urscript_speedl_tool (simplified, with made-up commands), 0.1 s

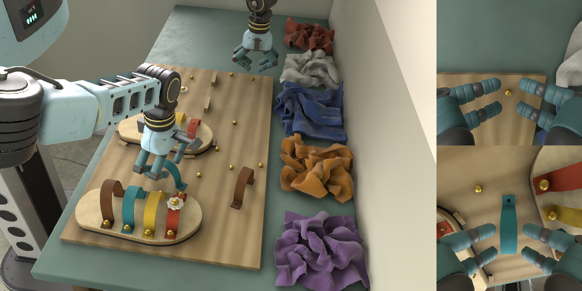R -94 617 569, 0 100 0, -45 0 -89, 30, tips 19 -23 109, 19 23 109, -19 24 109, -19 -23 109. L 133 630 997, 0 100 0, 99 0 -14, 20, tips 18 19 109, 19 -17 108, -19 -17 108, -19 17 108. Base. Camera 663, 3 69 72, 100 -4 0

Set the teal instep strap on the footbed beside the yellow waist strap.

right: speedl(in_tool([0.000, 0.000, 0.000, 0.00, 0.00, 0.00]), a=5)
right: rq_move(185)
right: set_thumb([0.000, 0.000, 0.000])
right: set_index([0.000, 0.000, 0.000])
right: set_middle([0.000, 0.000, 0.000])
right: set_ring([0.000, 0.000, 0.000])
left: speedl(in_tool([0.000, 0.000, 0.000, 0.00, 0.00, 0.00]), a=5)
left: rq_move(207)
left: set_thumb([0.000, -0.010, 0.005])
left: set_index([0.000, -0.011, 0.008])
left: set_middle([0.000, -0.010, 0.012])
left: set_ring([0.000, 0.016, 0.007])
set_base([0.000, 0.000, 0.00])
